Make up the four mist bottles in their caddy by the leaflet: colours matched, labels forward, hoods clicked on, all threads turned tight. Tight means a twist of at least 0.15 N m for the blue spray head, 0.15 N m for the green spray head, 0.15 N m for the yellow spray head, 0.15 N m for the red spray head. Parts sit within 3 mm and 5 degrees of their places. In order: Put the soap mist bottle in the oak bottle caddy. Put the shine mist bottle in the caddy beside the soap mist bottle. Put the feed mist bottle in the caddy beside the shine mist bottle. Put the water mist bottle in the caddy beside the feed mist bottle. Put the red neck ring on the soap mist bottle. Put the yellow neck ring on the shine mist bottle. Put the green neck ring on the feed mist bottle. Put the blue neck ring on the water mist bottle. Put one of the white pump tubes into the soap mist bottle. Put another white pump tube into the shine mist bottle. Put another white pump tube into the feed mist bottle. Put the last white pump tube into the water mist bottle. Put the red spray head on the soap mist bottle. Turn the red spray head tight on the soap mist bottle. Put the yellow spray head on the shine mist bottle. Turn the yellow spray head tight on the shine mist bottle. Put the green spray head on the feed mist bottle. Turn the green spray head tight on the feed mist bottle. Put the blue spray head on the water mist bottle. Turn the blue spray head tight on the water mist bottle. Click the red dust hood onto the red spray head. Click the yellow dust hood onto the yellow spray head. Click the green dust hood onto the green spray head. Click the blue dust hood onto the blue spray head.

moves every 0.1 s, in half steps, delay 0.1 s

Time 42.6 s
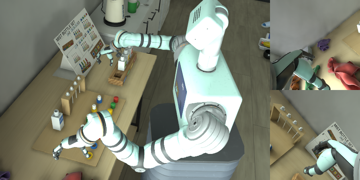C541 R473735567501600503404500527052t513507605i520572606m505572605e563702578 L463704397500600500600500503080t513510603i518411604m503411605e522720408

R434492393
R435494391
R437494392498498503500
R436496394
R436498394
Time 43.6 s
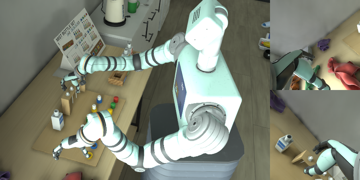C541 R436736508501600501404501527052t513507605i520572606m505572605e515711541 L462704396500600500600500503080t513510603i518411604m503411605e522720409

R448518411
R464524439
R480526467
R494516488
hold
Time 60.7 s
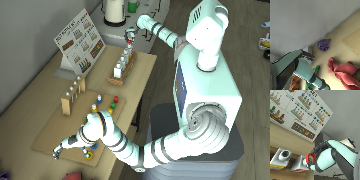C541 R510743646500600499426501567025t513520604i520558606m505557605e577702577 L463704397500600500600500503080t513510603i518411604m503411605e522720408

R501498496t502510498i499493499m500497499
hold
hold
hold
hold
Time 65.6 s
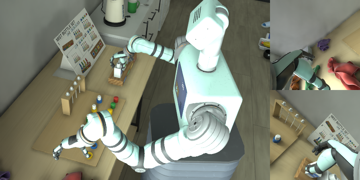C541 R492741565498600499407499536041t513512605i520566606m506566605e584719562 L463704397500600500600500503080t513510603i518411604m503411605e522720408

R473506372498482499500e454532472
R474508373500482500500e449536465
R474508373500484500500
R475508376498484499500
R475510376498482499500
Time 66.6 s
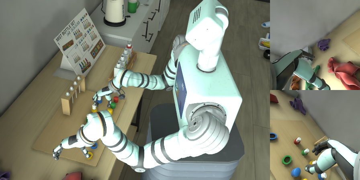C541 R477749497500600500400500505041t513512605i520566606m506566605e555735533 L463704396500600500600500503080t513510603i518411604m503411605e522720408

R475524379500484500500e446502445
R475528379499484502500e445498447
R475532382497482500500e434486464
R478540392498484499500e424474481
R479548403500484500500e424470484
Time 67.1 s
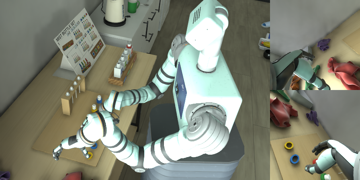C541 R470757464500600500401500489041t513512605i520566606m505566605e537732521 L463704396500600500600500503080t513510603i518411604m503411605e522720408

R486550431497488500500e438472492
R493544464497492500500e463480502
R497528488e484490505
R500510500497498500500e496498505
hold
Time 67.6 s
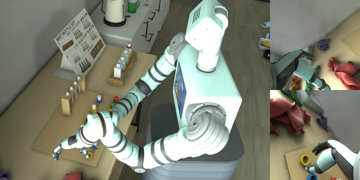C541 R467768450500600501402500481041t513512605i520566606m505566605e528728519 L463704396500600500600500503080t513510603i518411604m503411605e522720408

hold
hold
hold
hold
R503498502
hold
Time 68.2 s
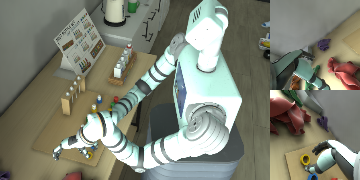C541 R467768451500600500402500480041t513512605i520566606m505566605e529728520 L463704396500600500600500503080t513510603i518411604m503411605e522720408

hold
R501500498
R502510494
R501520488
R502524491
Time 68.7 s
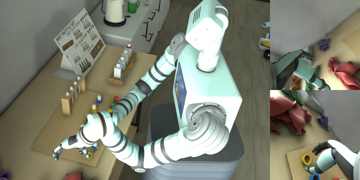C541 R468771449500600500402500480041t513512605i520566606m505566605e529728518 L463704396500600500600500503080t513510603i518411604m503411605e522720408

R504522495
R503512500
R502502501
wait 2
Rt500505500i500494500m500495501
hold
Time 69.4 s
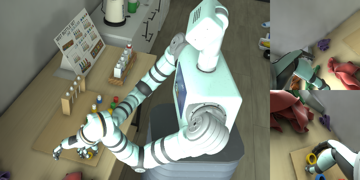C541 R468775449500600500402500480041t513512605i520566606m505566605e529729518 L463704396500600500600500503080t513510603i518411604m503411605e522720408

Rt500505500m500495500
Rt500505500i500493500m500494500
Rt500505500i500493500m500494500
Ri500493500m500494500
Rt500501499i500496499m500499499
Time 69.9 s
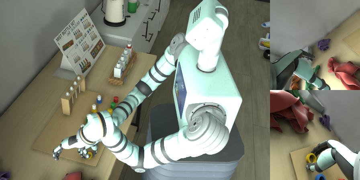C541 R468774449500600500402500480028t513518605i520558606m506559606e529729518 L463704396500600500600500503080t513510603i518411604m503411605e522720408

Rt500506498i499495498m500497498
Rt501512497i499493498m500495498
Rt501516496i499492498m500494498
R502484504500502500500
R503460510500504500500t501514497
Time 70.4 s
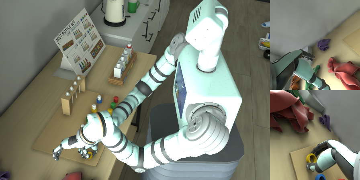C541 R468774449500600500402500481025t513519604i520556606m506557605e529729518 L463704396500600500600500503080t513510603i518411604m503411605e522720408

R508442532500508500500m499493498e508502522
R517432569500514500500e522506543
R523434597500516500500e538510558
R527444612501518498500e545508563
R527454618501518498500e550502567
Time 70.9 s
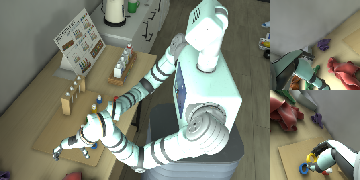C541 R471759466500600499400500491024t513520604i521556606m505557605e537730530 L463704396500600500600500503080t513510603i518411604m503411605e522720408

R526460619503518500500e551496571
R528464621503518500500e553490572
R528470623501518498500e556484571
R528472623501518498500e557476573
R528474623502518501500e559468574
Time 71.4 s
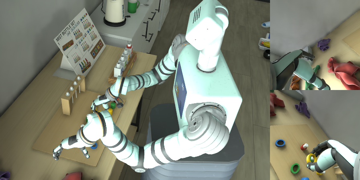C541 R478749499500600499400500508024t513520604i521556606m505557605e552727551 L463704396500600500600500503080t513510603i518411604m503411605e522720408

R528476623502518501500e562460574
R528478623501520498500
R528478623501520498500
R528480623503518500500
R528482623503518500500
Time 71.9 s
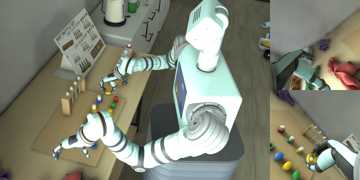C541 R485743533500600499403500525024t513520604i521556606m505557605e571713569 L463704397500600500600500502080t513510603i518411604m503411605e522720408

R528482623500518500500
R528484623500518500500
R529486622503518500500
R529486622503518500500
R528488623503518500500
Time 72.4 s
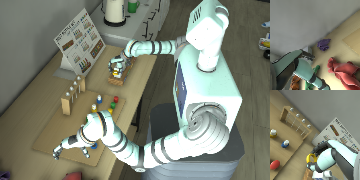C541 R492739568500600499409501541024t513520604i521556606m505557605e587699577 L463704397500600500600500503080t513510603i518411604m503411605e522720408

R528490623503518500500
R529492622502518501500
R529494622502518501500
R530496625503518500500e500492503
R528500621503518500500
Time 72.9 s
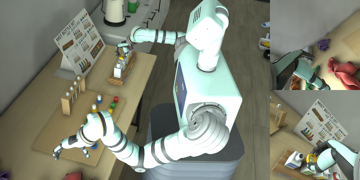C541 R500738603500600499417500555024t513520604i521556606m505557605e592693578 L463704397500600500600500503080t513510603i518411604m503411605e522720408

R527506612503518500500
R522516588503514500500
R514524554501510498500
R507520526
R503508505
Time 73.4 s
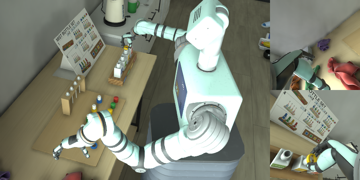C541 R505742627500600499424501565024t513520604i521556606m505557605e588693579 L463704397500600500600500503080t513510603i518411604m503411605e522720408

R502500497
R502498497502502501500
hold
hold
R500498497
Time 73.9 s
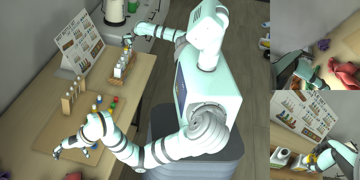C541 R505743628500600500425500566024t513520604i521556606m505557605e588694579 L463704397500600500600500503080t513510603i518411604m503411605e522720408

R497502498i498492498m501493498
R495506496
R498506496
R501506498
R501506498
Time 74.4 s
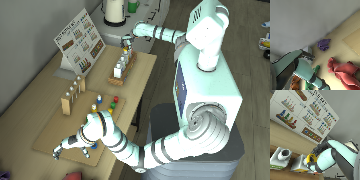C541 R504745627500600500425500566024t513519604i520556606m506557605e587695579 L463704397500600500600500503080t513510603i518411604m503411605e522720408

R501508498t501511498i499494498m500495498
R502508497t501510498m500496498
R502506497
R501506498i499495499
R501508498
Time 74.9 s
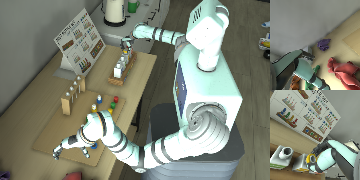C541 R504748627500600500425500566025t513519604i520555605m506557605e587697578 L463704397500600500600500503080t513510603i518411604m503411605e522720408

R502508497
R502508497
R503506500
R501504498
hold
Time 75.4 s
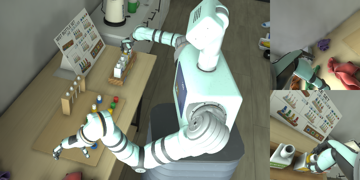C541 R504751627500600500425500566025t513519604i520556606m506557605e586698578 L463704397500600500600500503080t513510603i518411604m503411605e522720408

Rt502512497i499494498m500495498
R503502500t502514497i499493498m499494498
hold
Rt501509498i499496499m500496499
R501500498t500501500i500499500m501499500
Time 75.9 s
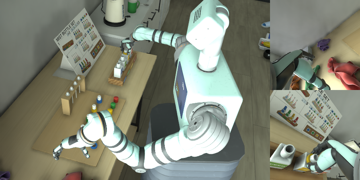C541 R504751627500600500425500566024t513519604i520556605m505557605e586698578 L463704396500600500600500503080t513510603i518411604m503411605e522720408

R501498498t500499500i500501500m501501500
R503496500t500498500i500502500m500502500
R503488500t500498500i500503500m500503500
R502466497t500498500i500503500m500503500
R500450484500496500500t500494500i500509500m500506500
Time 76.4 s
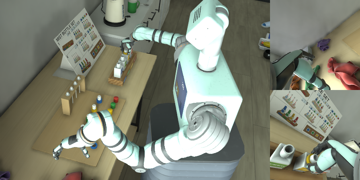C541 R504749628500600500425500566030t513517604i520558605m506560605e587697578 L463704397500600500600500503080t513510603i518411604m503411605e522720408

R494450455500492500500t500496500m500506500
R488458425500488500500i500506500
R483472395500484500500
R479486374500482500500e515512491
R478496369497480500500e506520489
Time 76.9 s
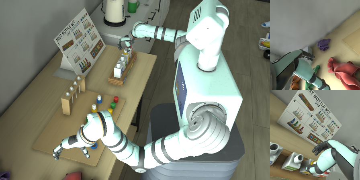C541 R501739609500600501418499558041t512513604i520566605m506566605e592694578 L463704396500600500600500503080t513510603i518411604m503411605e522720408

R477500368497480500500
R477502368498480499500
R478506366498480499500
R478510366497480500500
R477512368497480500500
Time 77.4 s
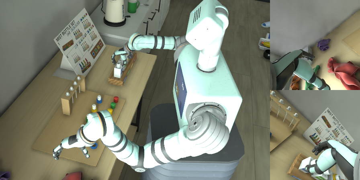C541 R494741573500600501409500542041t512512604i520566605m506566605e587701576 L463704397500600500600500503080t513510603i518411604m503411605e522720408

R478514369497480500500e453550479
R478516369499480502500
R478518369500480500500
R477520370498480499500
R478526372497480500500
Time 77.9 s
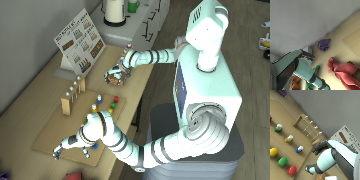C541 R488746537500600501403500525041t512512604i520566605m506566605e572716567 L463704397500600500600500503080t513510603i518411604m503411605e522720408

R478530372497480500500
R479536374500480500500
R480544383500482500500
R481556394497482500500
R487560416497484500500
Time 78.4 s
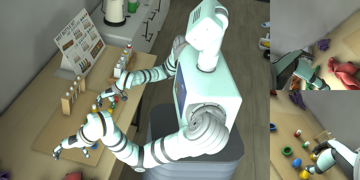C541 R481757504500600501400500507041t512512604i520566605m506566605e558729549 L463704396500600500600500503080t513510603i518411604m503411605e522720409

R494554449499488502500e484504485
R499540479499492502500
R502518497
R503504502
hold
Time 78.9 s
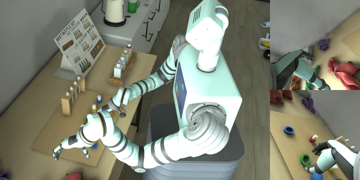C541 R480768494500600500400500499041t512512604i520566605m506566605e556730547 L463704396500600500600500503080t513510603i518411604m503411605e522720408

hold
R501510493
R500522487
R500524490
R502522494
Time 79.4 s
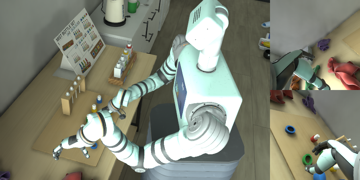C541 R480772493500600500400500499041t512512604i520566605m506566605e556730545 L463704396500600500600500503080t513510603i518411604m503411605e522720408

R502512497
hold
hold
Rt500503500i500497500m499497500
Rt500506500i500495500m499495500
Ri500495500
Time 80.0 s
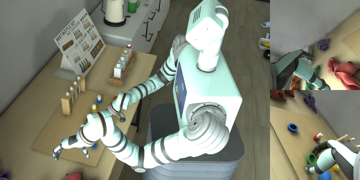C541 R480775492500600500400500499037t513514604i520564605m505564605e556731545 L463704396500600500600500503080t513510603i518411604m503411605e522720408

Rt500505500i500495500m500495500
Rt500504500i500495500m500495500
Rt500504500i500495500
Rt500499500i500494500m500495500
Rt500503499i500498499m500499499
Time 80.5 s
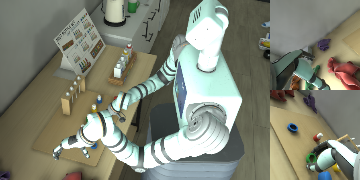C541 R480774492500600500400500499027t513518605i520558606m505558605e556731545 L463704396500600500600500503080t513510603i518411604m503411605e522720408

Rt501509498i499497499m500498499
Rt502516496i499496498m500497498
R502494501i499495499m500495499
R502474504500502500500t501513497i499493498m500494498
R504450511500506500500i499492498
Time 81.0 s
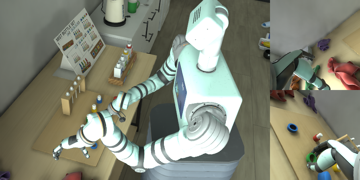C541 R480772493500600500400500500025t513521604i520559605m505558605e556731545 L463704396500600500600500503080t513510603i518411604m503411605e522720408

R508428539500512500500
R513418571500516500500e519484535
R519426593502516501500
R520438607503518500500
R521448613501520498500
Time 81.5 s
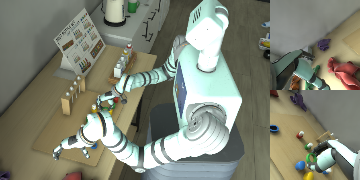C541 R483754513500600500401500514025t513520604i520558605m505558605e564726555 L463704396500600500600500503080t513510603i518411604m503411605e522720408

R521456616501518498500
R522460618502518501500e548446563
R522464618502520501500
R523468617501520498500
R523470620501518498500
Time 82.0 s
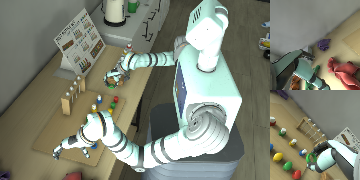C541 R489744545500600499405500531025t513520604i520558605m505558605e577712570 L463704397500600500600500503080t513510603i518411604m503411605e522720408

R523474620503518500500
R522478618503518500500
R523480620502518501500
R523484620502520501500
R523488620503520500500
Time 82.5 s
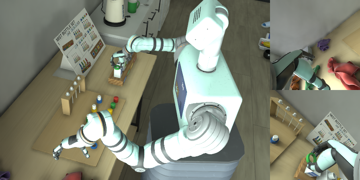C541 R494738579500600499412500547025t513520604i520558605m505558605e589699576 L463704397500600500600500503080t513510603i518411604m503411605e522720408

R523492620503518500500
R523500614503518500500
R520508602502516501500
R515518568502512501500
R509524535503508500500
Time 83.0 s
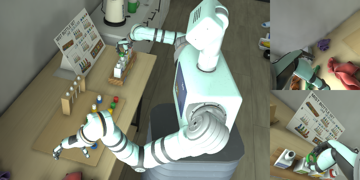C541 R499740608500600499420500560025t513520604i520558605m505558605e590696578 L463704397500600500600500503080t513510603i518411604m503411605e522720408

R504516511
R503504500
hold
hold
hold
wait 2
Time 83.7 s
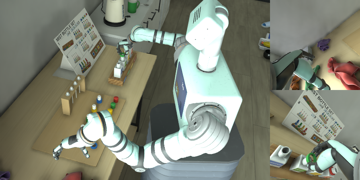C541 R500743609500600500421500561025t513520604i520558605m505558605e590697577 L463704397500600500600500503080t513510603i518411604m503411605e522720408

R501494496
Re497506498
hold
hold
hold
R503500500
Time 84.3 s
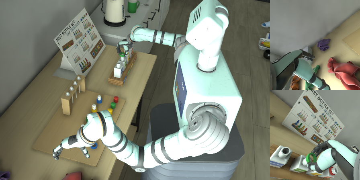C541 R499742609500600500421500561025t513520604i520558605m505558605e590698577 L463704397500600500600500503080t513510603i518411604m503411605e522720408

R504504501
R506506499
R504508498
R504508498
R501506498
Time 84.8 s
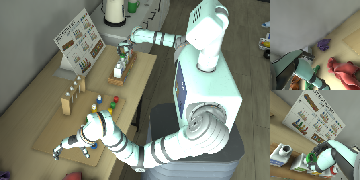C541 R500745609500600500421500561025t513520604i520558605m505558605e590699576 L463704397500600500600500503080t513510603i518411604m503411605e522720408

R501506498
R501506498
R502508497
R502508497
R501508498
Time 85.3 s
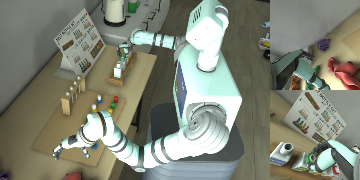C541 R500748609500600500421500561025t513520604i520558605m505558605e590701575 L463704397500600500600500503080t513510603i518411604m503411605e522720408

R501508498
R501506498
R501506498
R502504497
R504500498
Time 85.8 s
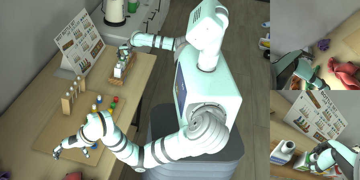C541 R500751609500600500421500561025t513520604i520558605m505558605e589702574 L463704397500600500600500503080t513510603i518411604m503411605e522720408

R503496500
R501496498
hold
hold
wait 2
Rt501507499i499496499m500497499
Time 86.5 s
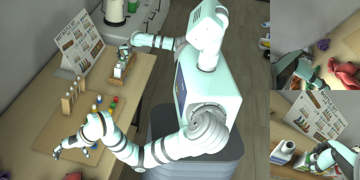C541 R500751609500600500421500561025t513520604i520558605m505558605e589702575 L463704397500600500600500503080t513510603i518411604m503411605e522720408

R504494498t500501500i500499500m500499500
R504492498t500499500i500501500m500501500
R501488498t500499500i500502500m500502500
R501472498t500498500i500503500m500503500
R501454493t500498500i500503500m500503500
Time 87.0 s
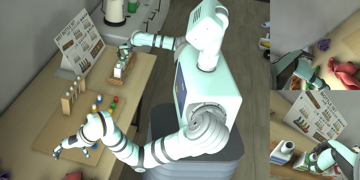C541 R500748609500600500421500561029t512518604i520560605m505560605e590700575 L463704397500600500600500503080t513510603i518411604m503411605e522720408

R495450468500494500500t500495500i500505500m500506500
R489456436500490500500i500505500
R484470406500486500500
R477482383498482499500
R476492372498480499500
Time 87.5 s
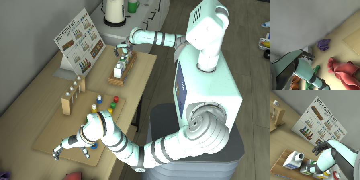C541 R496739590500600501415500552040t512514604i520566605m505566605e590698577 L463704397500600500600500503080t513510603i518411604m503411605e522720408

R477496370499480502500
R476500372497480500500
R475504369497480500500e453536489
R475506369498480499500e445544483
R474506371498480499500
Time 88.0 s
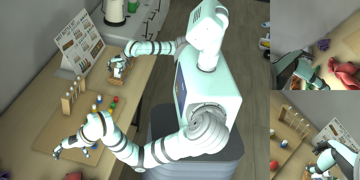C541 R489740555500600501407500536040t512513604i520566605m505566605e579706574 L463704397500600500600500503080t513510603i518411604m503411605e522720408

R476508372499480502500
R477512370499480502500
R477514370497480500500
R476514372498480499500
R476518372498480499500
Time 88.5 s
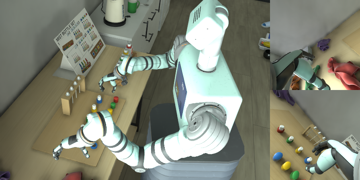C541 R482744520500600501402500518040t512513604i520566605m505566605e560721561 L463704397500600500600500503080t513510603i518411604m503411605e522720408

R477520373499480502500
R478524376499480502500
R476528378497480500500
R478534379497482500500e443518433
R478542382499482502500e445510437
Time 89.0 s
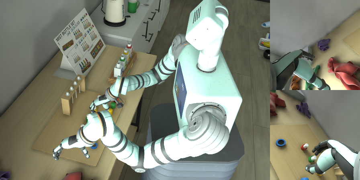C541 R475753485500600500400500500040t512513604i520566605m505566605e544729541 L463704396500600500600500503080t513510603i518411604m503411605e522720408

R480552393500482500500e455504444
R485558409498482499500
R492554443497486500500
R497544475497492500500t500499500
R501524493497496500500
